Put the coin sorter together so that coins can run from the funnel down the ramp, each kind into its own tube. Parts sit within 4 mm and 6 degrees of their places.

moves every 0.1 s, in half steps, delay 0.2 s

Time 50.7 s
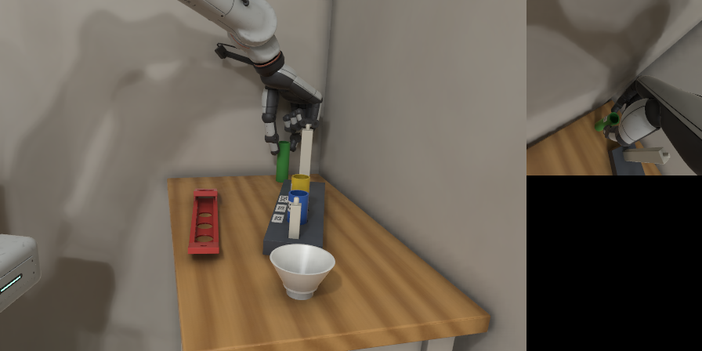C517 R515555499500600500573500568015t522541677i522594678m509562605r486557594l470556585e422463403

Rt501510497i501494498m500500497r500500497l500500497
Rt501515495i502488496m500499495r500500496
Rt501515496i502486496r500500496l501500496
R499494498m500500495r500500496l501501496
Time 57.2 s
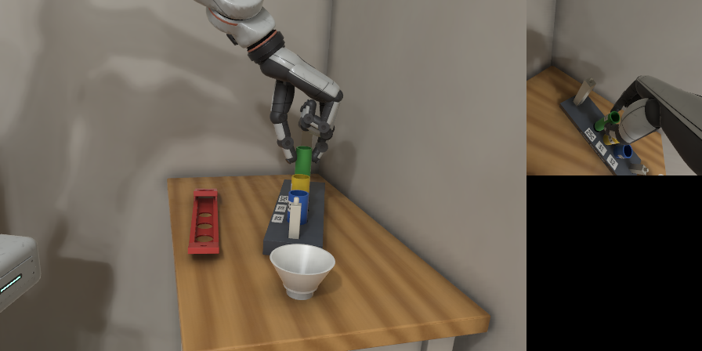C517 R521547447502600501598498521011t522545676i522590678m510564589r485561579l469559572e408447381

R498520499
R499518498
R499516498
R499510498
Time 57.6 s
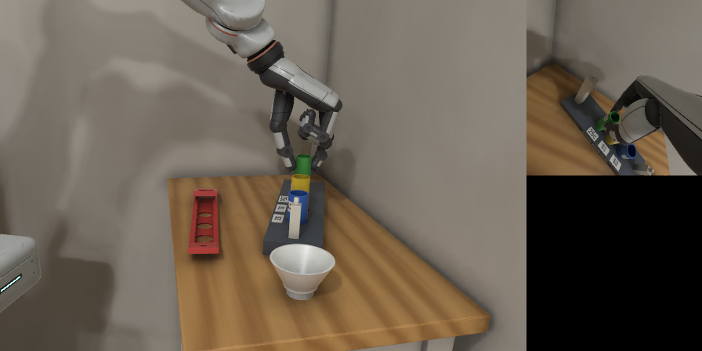C517 R521552447502600501598498521011t522545676i522590678m510564589r485561579l469559572e409448382

R498506499
hold
R497500497
hold
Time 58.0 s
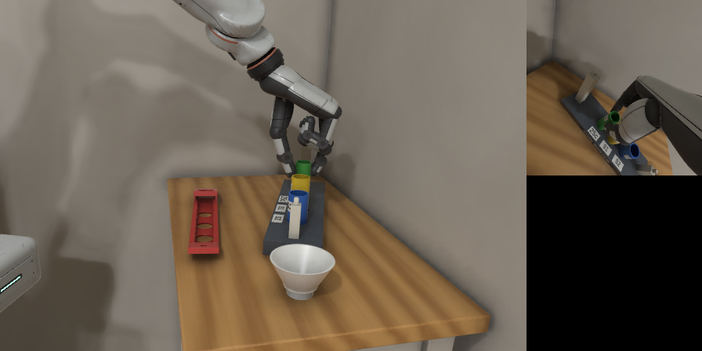C517 R521554447502600501598498521011t522545676i522590678m510564589r485561579l469559572e410448382

hold
R498498499t500510498i501489497
Rt500503499i500496499
Rt500499500i500501500
R499498498i500502500
Rt500499500i500502500
Rt500498500i500502500
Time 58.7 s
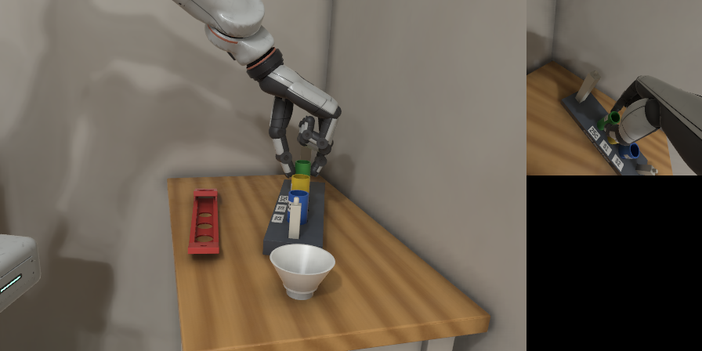C517 R521554447502600501598498521013t522543676i522592678m510564589r485561579l469559572e409448382

Rt500493500i500505500m500499502r500499502l500499502
Rt500492500i500506500m500499508
Rm499499508r500497508l501497507
Ri500502500m499500508r500498506l501498504
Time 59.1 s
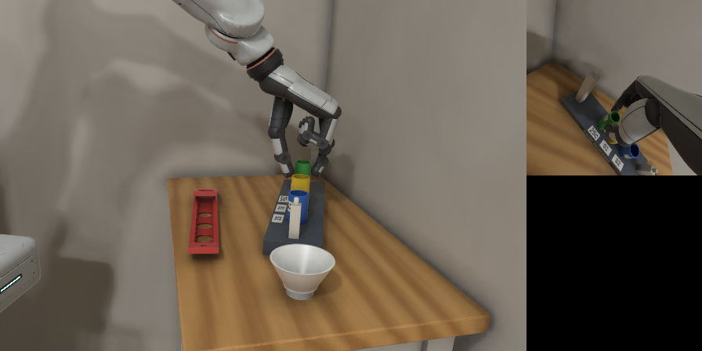C517 R521554447502600501598498521021t522538676i522597678m510563591r485560581l468559573e409448382

R498494499t500498500m499501505l501498508
R498480499m500500503r500500503
R499464498m500500503r500500503l501499506
R499458498m500500503r500500503l501500503
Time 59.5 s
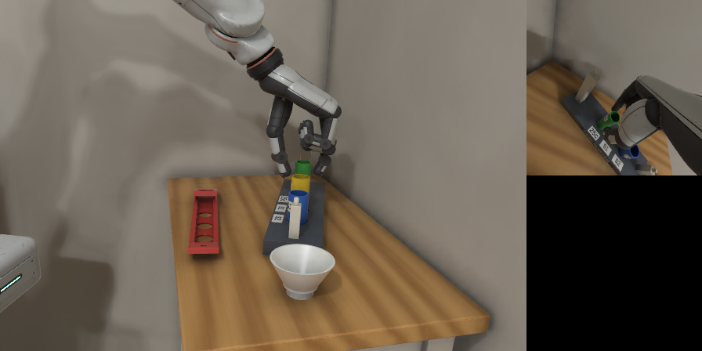C517 R521552447502600501598498521026t522534676i522599678m509563600r486558588l469556582e409448382

R498460499m500500503r500500503
R498470499m500500503r500500503
R499480498
R499490498m500499502r500499502
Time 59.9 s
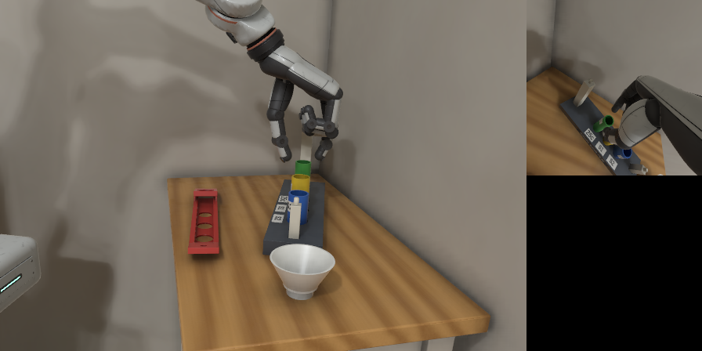C517 R521545447502600501598497521026t522534676i522599678m509563602r486558591l469556584e407447380

Rm500499502
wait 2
Rt500499501i500502501m500500501
Rt499488502i501512502m499501516
Rt499472503i505531503m498513545
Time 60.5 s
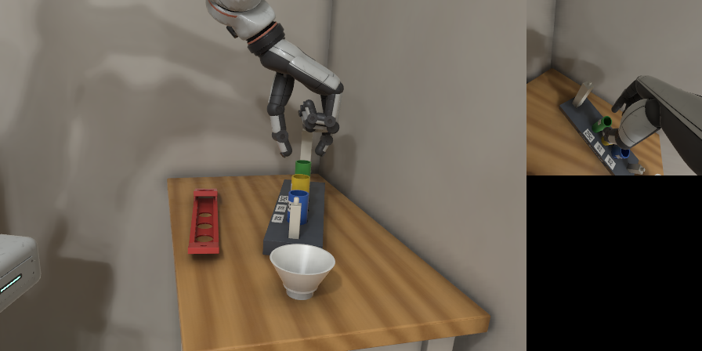C517 R521544447502600501598498521026t522533676i522600678m509561605r486557594l470556585e407446380

Rt500463500i506536500m496552565
Rt501464497i508530498m500576553
Rt501476496i508520496m502570525
Rm503539504
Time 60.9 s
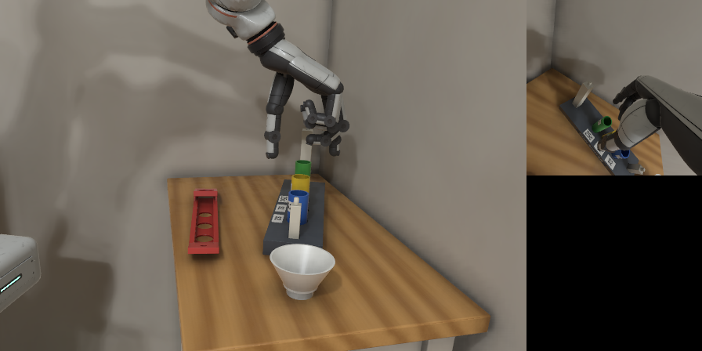C517 R521544447502600501598498521105t521496678i528638680m506608673r486557594l470556585e407446380

Rm502516500
hold
R487496494500502500500t500506501i500492501m500492500
R466494488t500512502i500486501m500489500
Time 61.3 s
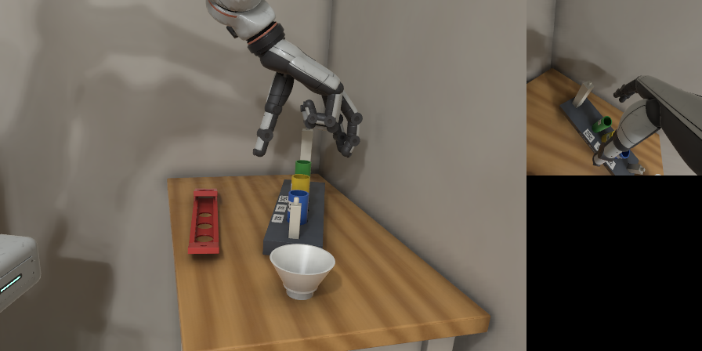C517 R521544447502600501598498521136t522484675i534649677m509648678r486557594l470556585e407446380

R441490481500504500500t499516501i500486501m500489500
R418490475498504499500t499513500i500489500m500489500
R406490471498506499500t500510500i500489500m500488500
R400492470500506500500t500511500i500490500m500488500
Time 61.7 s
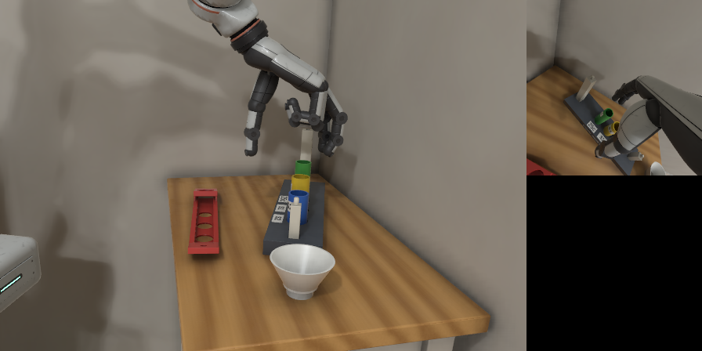C517 R510542443503600501598497518112t521501677i534632678m509635678r486557594l470556585e397443375

R399502469499506502500t500512500i500489500m500488500
R400516470t500511500i500489500m500488500
R414538474497504503500t500510500i500489500m500488500
R431560478497504503500t500509500i500495500m500495500
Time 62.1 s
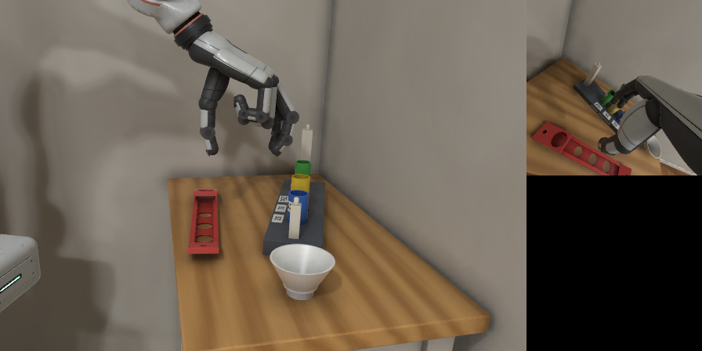C517 R489543437504600501599496514083t521514677i534618678m509619678r486557594l470556585e382441364

R452572484499504504500t500502500i500495500m500495500
R474568490t500502500i500496500m500497500
R487556494t500498500i500499500m500499500
R495540496t500505499i500498499m500498499r500500499l501500499
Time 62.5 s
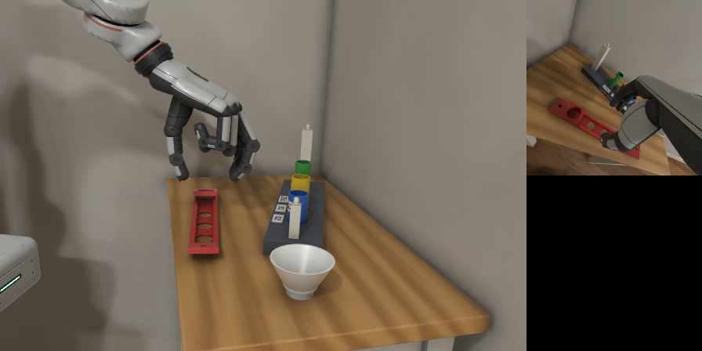C517 R478557434503600501599497512069t521520677i534610678m509611678r486557594l470556585e380440363

R497522497500500500500t500502500i500499500m500499500r500501500l501500500
R499510498t500503500i500498500m500498500
Rt500507500i500496500m500495500r500501497l500500498
Rt500501500i500501500m501500500r500500501l500500501
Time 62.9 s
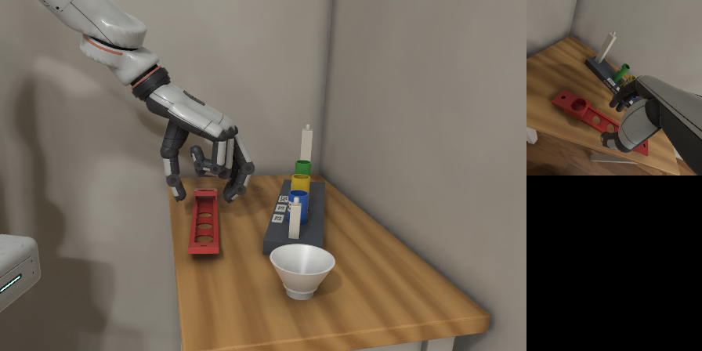C517 R477563434502600500599498512065t521523677i533609678m509609678r486557594l470556584e383441365

Ri500501500m500501500r500500501l500500501
hold
hold
hold
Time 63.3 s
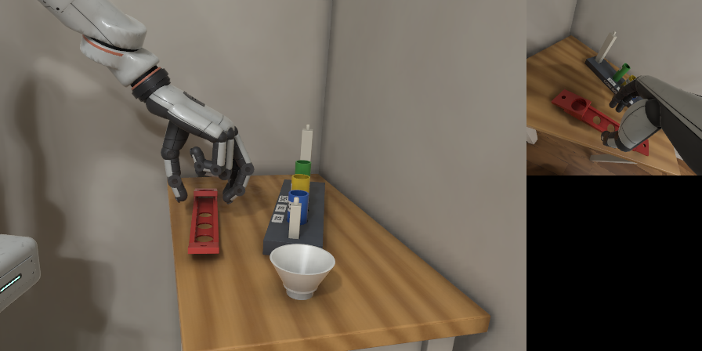C517 R477563434502600500599498512063t521524677i534608678m509609678r486557594l470556585e383441365

R498514499
R498530499
R498538499
R500536500t500503500i500497500m500497500
R500526500t500508500i500492500m500492500
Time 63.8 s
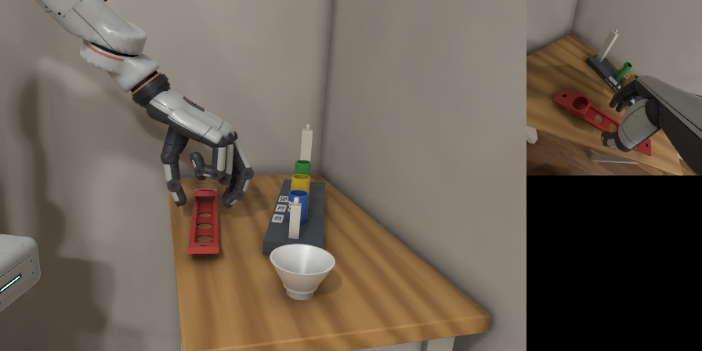C517 R477567434502600500599498512063t521524677i534609678m509609678r486557594l470556585e385441368

R499516498t500507500
Ri500498500m500498500r500500499l500500499
R499504498t501511498i500496499m500497499r500500496l501500496
R501502498t501517497i499494499m500494498
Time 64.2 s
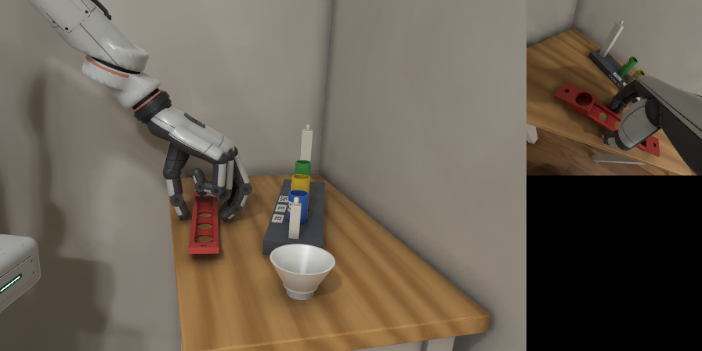C517 R477572435502600500599498512051t521529677i534601678m509602678r486557594l470556585e388441370

Rt501517497i499493499m500493498r500500496l501501496
Rt501513498i499493499m500494499r500500496l501501496
Rm500494499r500500496
Rt501513498i500493499m500493499r500501496l500501497
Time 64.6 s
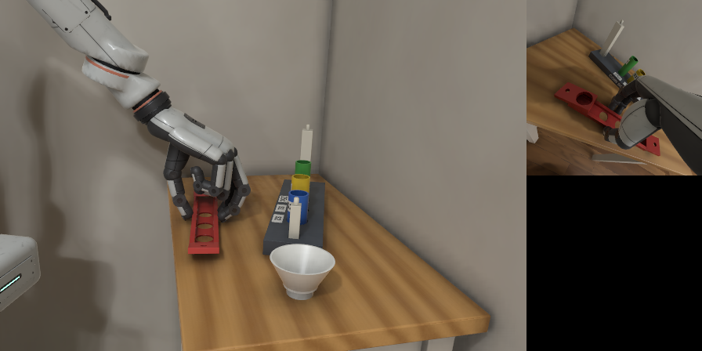C517 R477572435502600500599498512042t521536676i533599678m509599677r486557590l470556581e388441370

Rt501514497i500492498r500501496l500501497
R501496498m500493498r500501496l500501497
R505480497
R515460500502502499500r499501497l500501497
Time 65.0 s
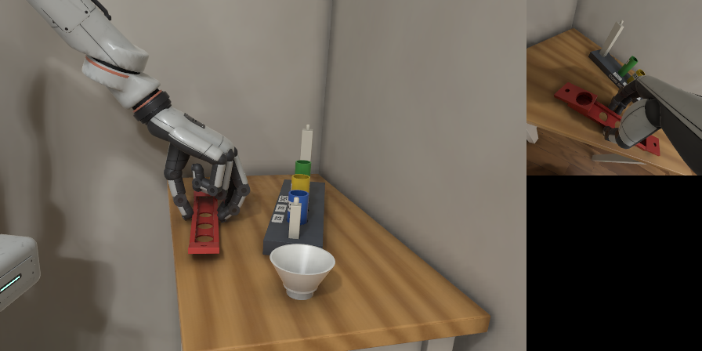C517 R477572435502600500599498512041t521536676i534598678m509599678r486558584l470558576e388441370

R536442504507506498500
R557434506511510499500
R569430507512512501500t501515497i499493499m499493498r500502498l500501499
R571430508513512499500
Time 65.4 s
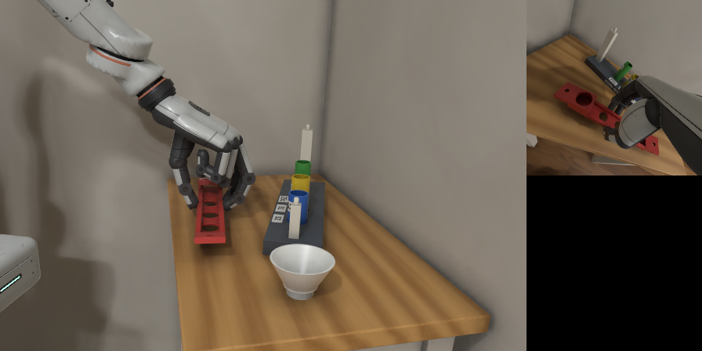C517 R483563436503600504600497509041t521536676i534598677m509599678r486559581l469559573e386441368

R571428508513512499500
R571428508513512499500
R573428508513514497500
R571430508511514497500
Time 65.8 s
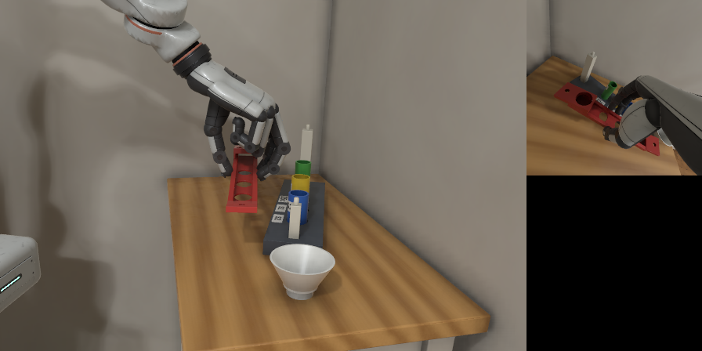C517 R498548438503599513600498499041t521536676i534598678m509599678r486560579l469560572e389441369

R571438508513512497500
R569452507513512497500
R550492506509510498500
R532526503507506498500
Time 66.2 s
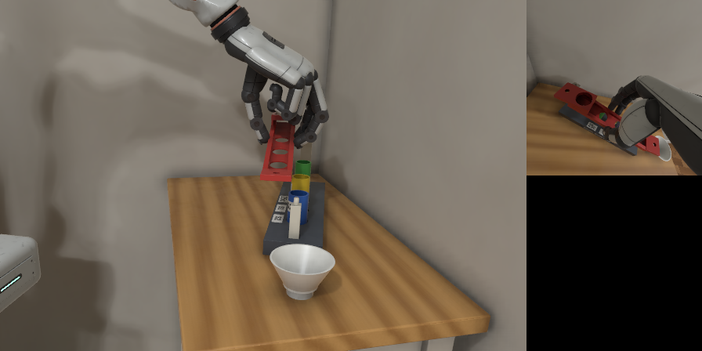C517 R514534441505598522599498490041t521536676i534598678m509599678r486560579l469560572e395442372

R515538500
R505526497
R499512498501502498500
R497504497
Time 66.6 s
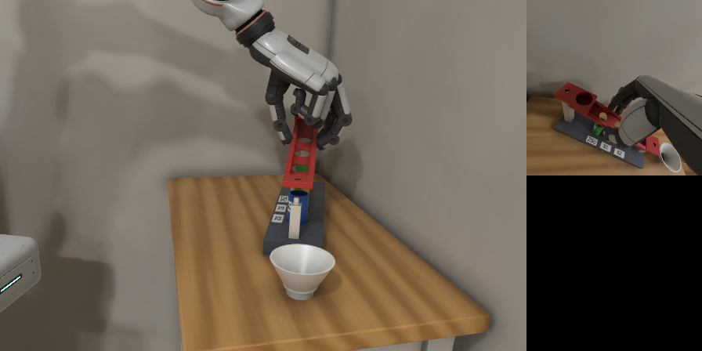C517 R521539442506597525599498486041t521536676i534598678m509599678r486560579l469560572e400444375

hold
hold
hold
hold
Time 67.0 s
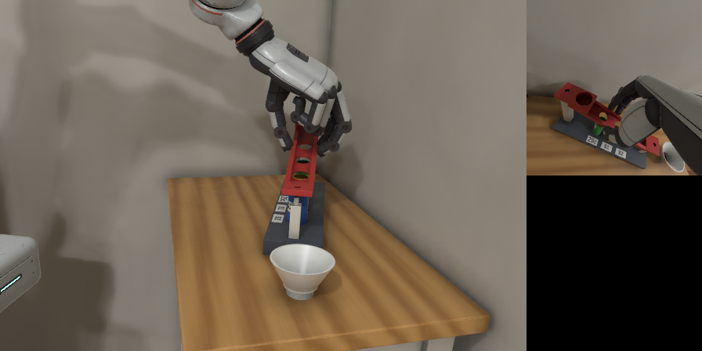C517 R521540442506597525599497485041t521536676i534598678m509599678r486560579l469560572e400444375

R496500499
R496502501
R498504501
R498506499
R499506498
R497506497
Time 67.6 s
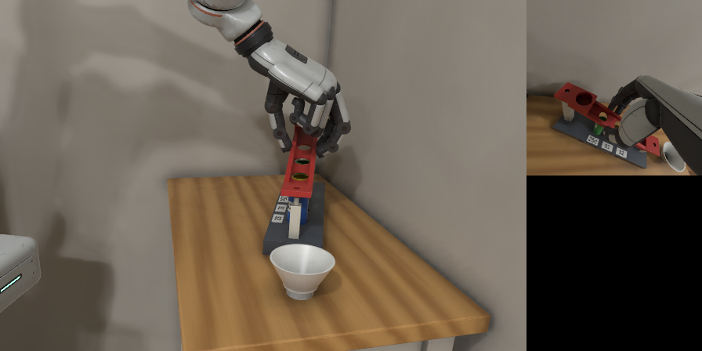C517 R520541442506597525599497485041t521536676i534598678m509599678r486560579l469560572e401444375

R499510498
R499514498
R499512498
R499506498
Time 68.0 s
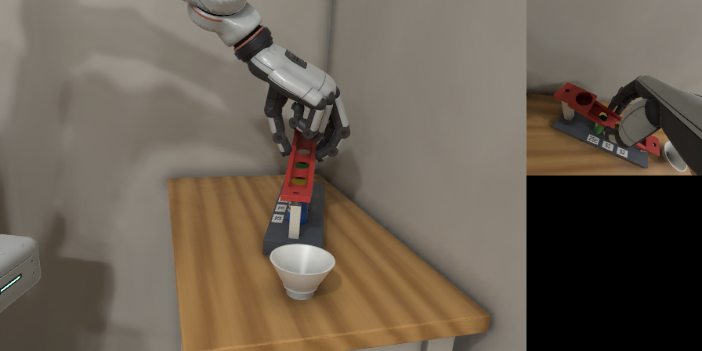C517 R520544442506597525599497485041t521536676i534598678m509599678r486560579l469560572e402444376

hold
hold
Rt501511498i499494499m500494498
Rt500504500i500498500m500498500
Rt500499500i500501500m500501500
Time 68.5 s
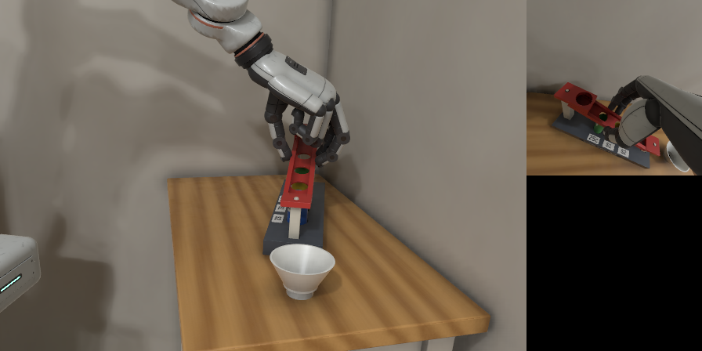C517 R520545442506597525599497485041t521536676i534598678m509599678r486560579l469560572e402444376

Rt500499500m500502500
R498498499t500498500i500502500m500502500
Rt500498500i500503500m500502500
Rt500494500i500506500m500505500r500499502l500499502
Rt500492500i500507500m500507500r500496504l500500504
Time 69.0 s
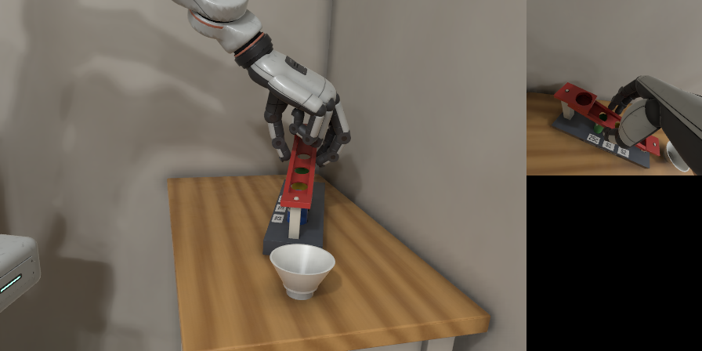C517 R520545442506597525599497485046t521534677i534600678m509601678r486560579l469560572e402444376

Rr500498509l500498505
Rr500499506l501497508
Rr500500504l501498505
R497486497t500499500r500500503
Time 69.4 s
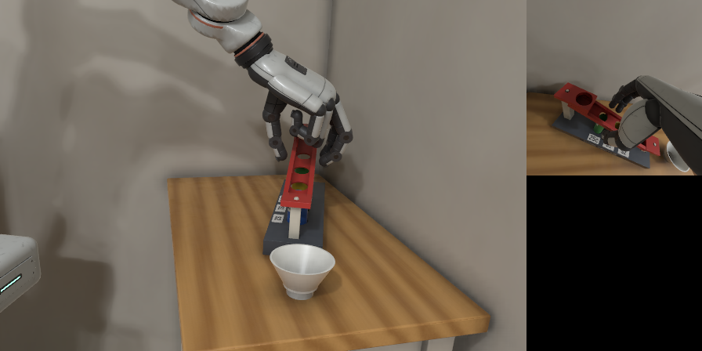C517 R520545442506597525599497485060t521526677i534608678m509608678r486557586l468558577e402444376

R497466495r500500503l501500502
R496460476498502501500t500495500i500505500m500505500r500500503
R495480445493504502500t500489500i500510500m500511500r500500503l500500502
R494498417491504502500t500485500i500515500m500515500r500500503l500499502
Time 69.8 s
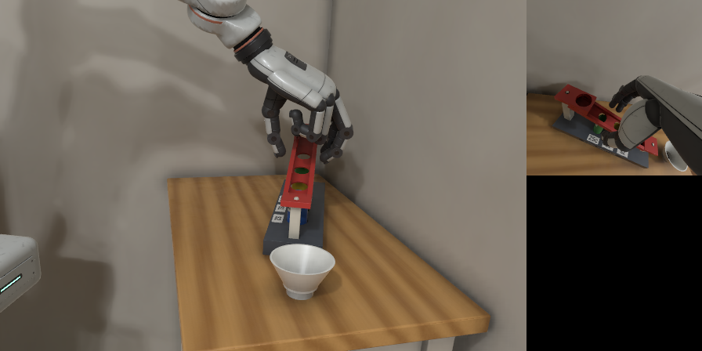C517 R520541441507597525599497485062t521525677i534608678m509608678r486557590l469557582e400443374

R494506405489506503500t500486500i500513500m500513500
R492506402489508503500m500508500l501499501
R493508400487508503500
R493510400487506503500i500501500
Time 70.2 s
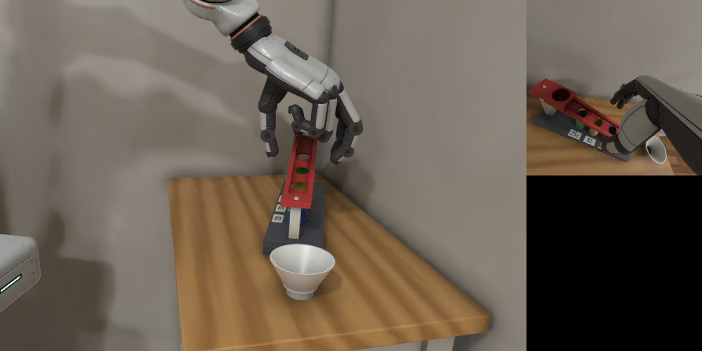C517 R519541423505598518598498481094t521509677i534624678m509624678r486557593l469556584e395442369

R493510400487506503500
R493510400487508503500
R493510398487508503500
R492514402489506503500
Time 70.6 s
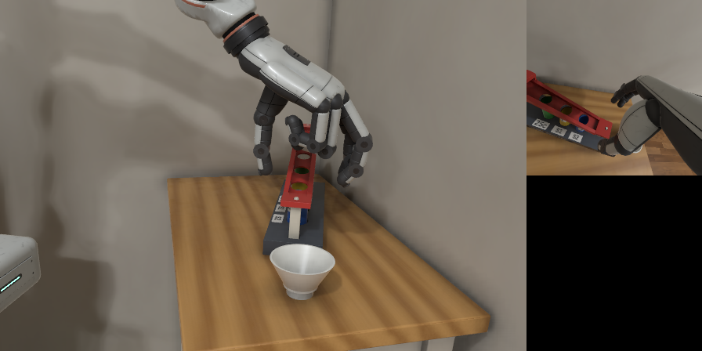C517 R518543401504599510597498476098t521507677i534626678m509626678r486557593l470556584e391441366

R494524411489506503500
R495534430489506501500
R496546455493504502500
R496546476496502501500
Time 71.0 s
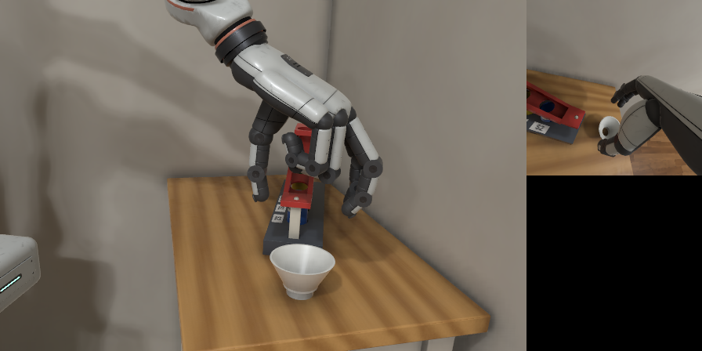C517 R516547381503600502596498472098t521507677i534626678m509626678r486557593l470555584e390441364

R499536489
R499520498
R498508499
hold
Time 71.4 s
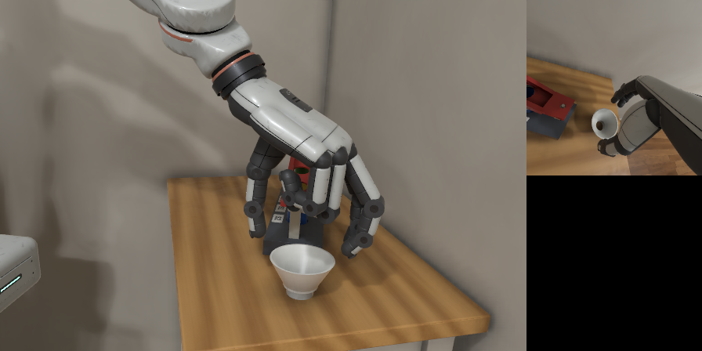C517 R516556377502600500596498471098t521507677i534626678m509626678r486557593l470555584e393442365

hold
hold
hold
R500514500
R500526500t500503500i500498500m500497500
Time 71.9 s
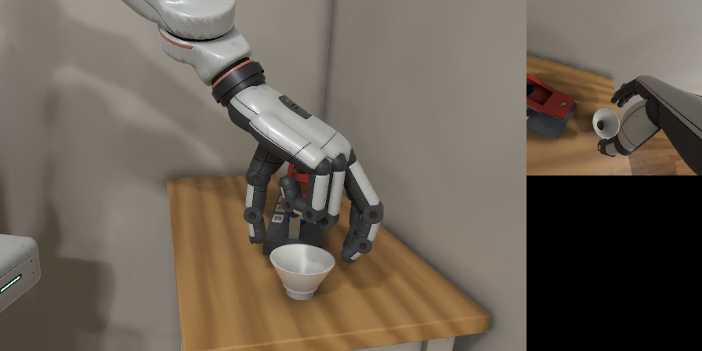C517 R516557377502600499596498471098t521507677i534626678m509626678r486557593l470555584e393442365

R498526501t500509500i500492500m500492500
R498514501t500512500i500489500m500488500
R498506499t500503500i500499500m500499500
Rt500506500i500498500m500497500r500500497l500500498
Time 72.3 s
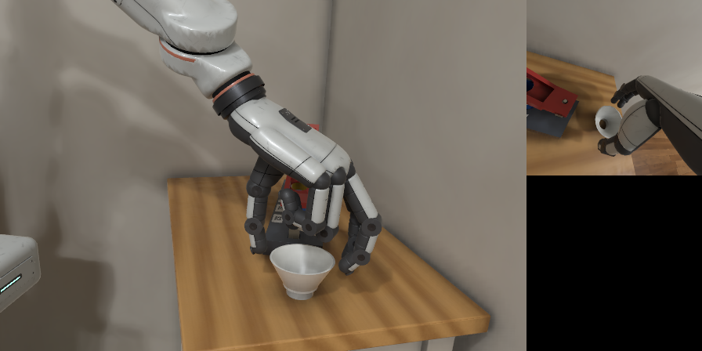C517 R516562377502600499596498471087t521512677i534621678m509621678r486557593l470555584e396442366

R499500498t501508500i499497500m500497500r500500496l501500496
Rm500495500r500500496l501501496
Rt500508499i500495499m500495499r500500496l501501496
Rm500494499r500500496l501501496
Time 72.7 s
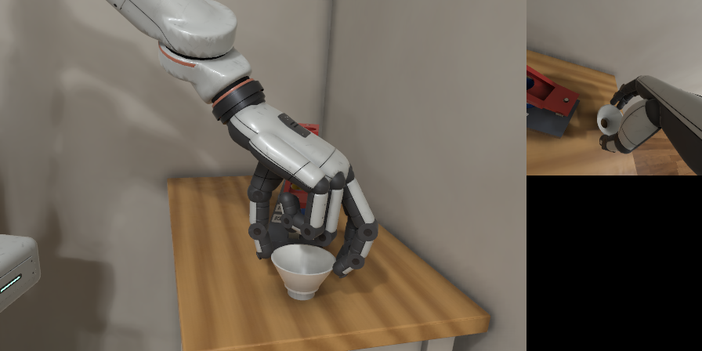C517 R516562377502600499596498471078t522518677i533617678m509617678r486557590l470556582e397442366

Rt500509499r500501496
Ri500496500r500501496l500501497
R498494499r499501496l500501497
R498474499
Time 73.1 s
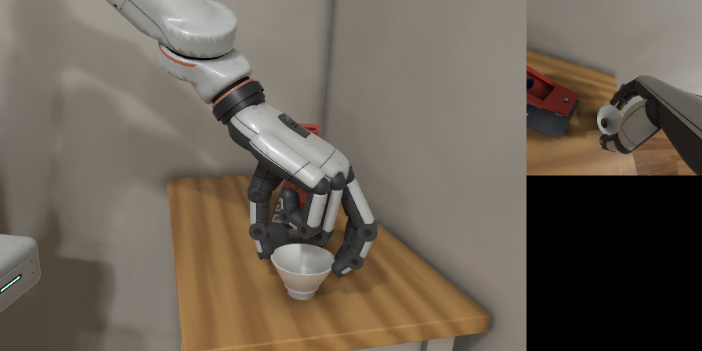C517 R516562377502600499596498471077t521518676i534616678m509616678r486557586l470557577e397442366

R499448502r499501497l500501497
R500422508
R501404517502500501500
R504400530503500503500r500502498l500501499
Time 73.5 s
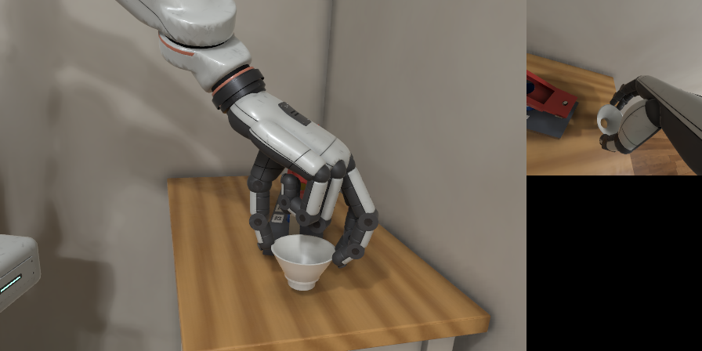C517 R516555377502600499596498471077t521518676i534616678m509616678r486558581l469558574e391441365

R504404545503500505500
R507416564505500505500
R509426579507500506500
R510444590507500506500
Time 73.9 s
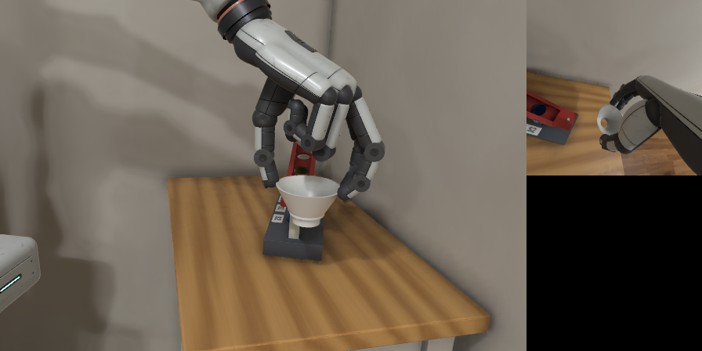C517 R517534385501600501595500470077t521518676i534616678m509616678r486560579l469560572e388441365

R512460597507500506500
R512474603509500507500
R512484605510500507500
R510488603511500505500
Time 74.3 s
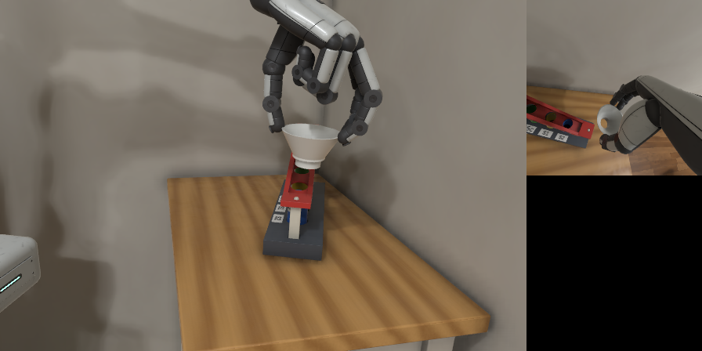C517 R519523406497600506595505470077t521518676i534616678m509616678r486560579l469560572e395442369

R510488603509500505500
R512488605509500505500
R512488605509500505500
R511488601511500505500
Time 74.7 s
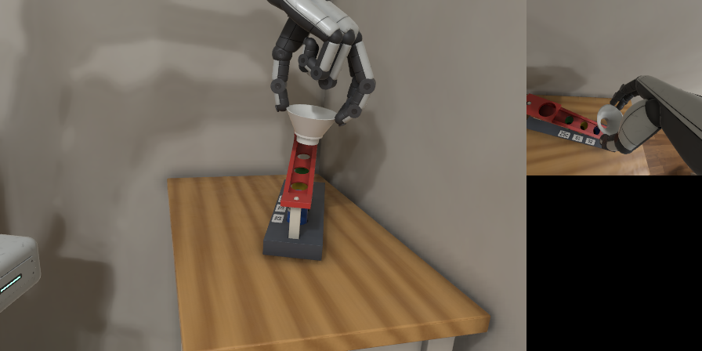C517 R522521429492599511595511470077t521518676i534616678m509616678r486560579l469560572e405445377

R510488596511500505500
R508490581509500505500
R506494566507500504500
R505502541
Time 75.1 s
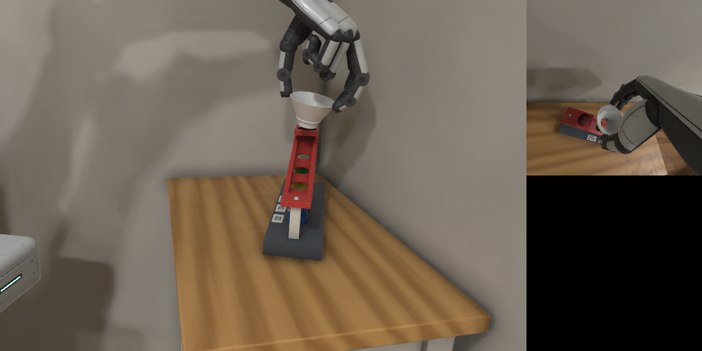C517 R524519451488598517594517470077t521518676i534616678m509616678r486560579l469560572e415451387

R502510521
R500508506
R498502499
hold
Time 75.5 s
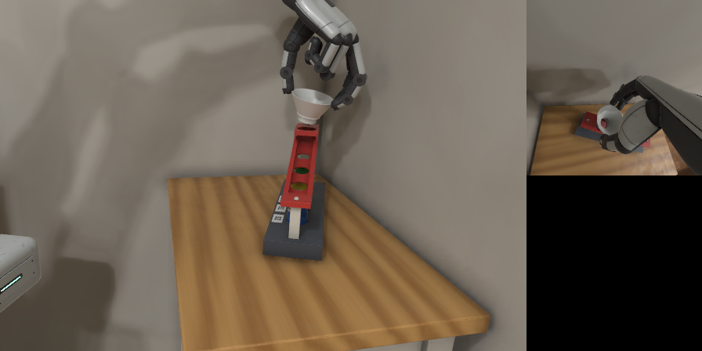C517 R525520460486597519594519471077t521518676i534616678m509616678r486560579l469560572e418454391

hold
hold
hold
hold
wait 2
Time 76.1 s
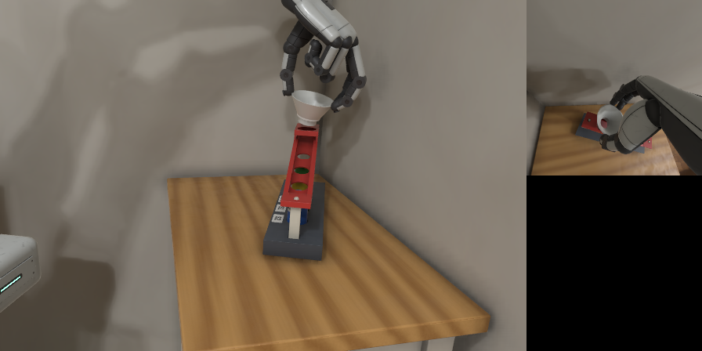C517 R525521460487597520594519471077t521518676i534616678m509616678r486560579l469560572e418454390

R496498499
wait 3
R496502499
R494510498
R496512499
R496510499
R499506496
